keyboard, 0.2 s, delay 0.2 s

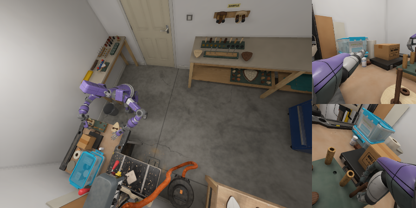R -1303 1424 331, 0 100 0, 8 0 -100, 26, tips 15 26 124, 23 67 125, 6 68 125, -10 40 66. L -876 1454 228, -65 75 9, 53 37 76, 30, tips 56 -104 74, 27 -144 97, 4 -153 102, -18 -144 97. Base. Camera 1553, -20 90 38, 98 21 0

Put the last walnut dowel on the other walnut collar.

R> f13 x1
